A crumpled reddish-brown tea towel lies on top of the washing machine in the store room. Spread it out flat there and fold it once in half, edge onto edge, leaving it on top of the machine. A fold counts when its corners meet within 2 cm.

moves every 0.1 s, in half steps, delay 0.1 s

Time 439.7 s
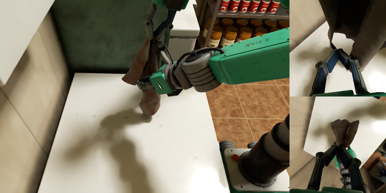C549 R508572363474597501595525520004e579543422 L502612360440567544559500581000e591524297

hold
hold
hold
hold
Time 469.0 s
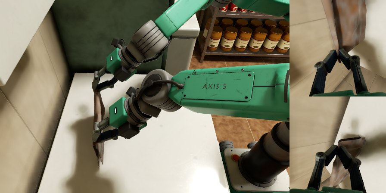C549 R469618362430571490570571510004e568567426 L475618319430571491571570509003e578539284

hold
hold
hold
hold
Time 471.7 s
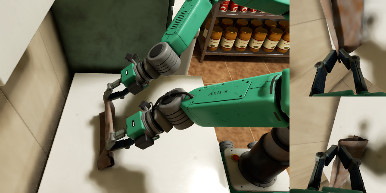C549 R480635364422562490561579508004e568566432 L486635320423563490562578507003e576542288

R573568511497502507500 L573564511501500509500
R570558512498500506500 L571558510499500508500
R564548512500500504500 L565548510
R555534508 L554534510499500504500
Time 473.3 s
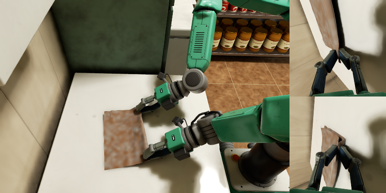C549 R502652367419557490557582507004e566571438 L508652323419558490557582507003e572549287

R502496501
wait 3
R502498501500500500504 L502496501500500500510
L502496501500500500505
R504496501500500500508 L502496501499500502509
R503496503
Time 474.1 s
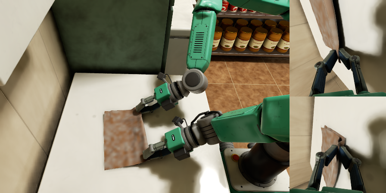C549 R501652366419557490557582507004e566571438 L508652323419558490557582507003e572549287

R501496503500500500513 L504498501500500500515
hold
L504496501500500500513
R506496502 L506494502
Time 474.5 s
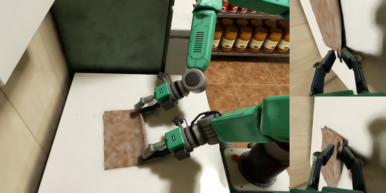C549 R501652367419557490557582507018e566571438 L508652323419557490557582507020e572549287

R511492504 L509490504
R519488505 L518486503
R526480506501500498503e502492511 L526480504501500498500
R533466504501500492503 L533464504503498493500
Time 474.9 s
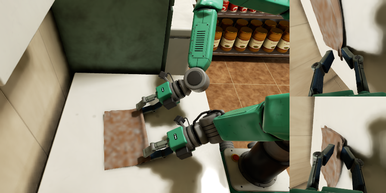C549 R504650367419558490557582507018e567569440 L510650323419558490557582507020e574546287

R536450505501500485503 L536450505501498485500
R536432505502500477503 L536432505502500477500
R532420506505500470500 L533422504503500469500e560422482
R526420504506500468500 L526420504504500467500e561428487
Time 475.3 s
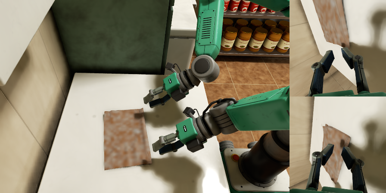C549 R511639368427568491568573508021e572555444 L518639324427568490567573509020e584531284

R521430502503500471500 L521428506504500472500e553444490
R515450501502500477500 L513448505503500480500e535468492
R510468502501500485500 L509468504501500485500e518486492
R504482501500500494500 L504484500e504496495
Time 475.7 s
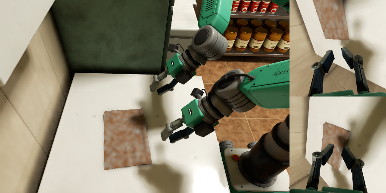C549 R515626369442581493580559510021e575548446 L522626325441581492580559510020e593522282

R502492501 L503494499501500498500
L502498501
hold
hold
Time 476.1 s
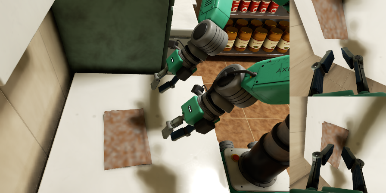C549 R515624368443582493581557510021e575548446 L522625325443582493581558511020e594522282

hold
hold
hold
hold
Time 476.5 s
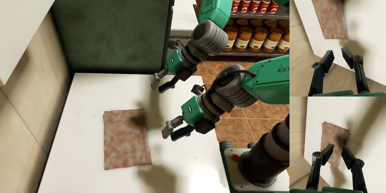C549 R515625369443582493581557510021e575548446 L522625325443582493581558511020e594522282

hold
hold
hold
hold
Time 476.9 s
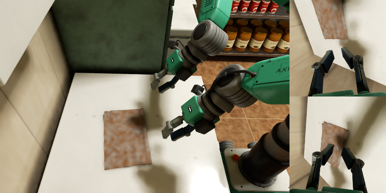C549 R515625369443582493581557510021e575548446 L522625325443582493581558511020e593522282

done
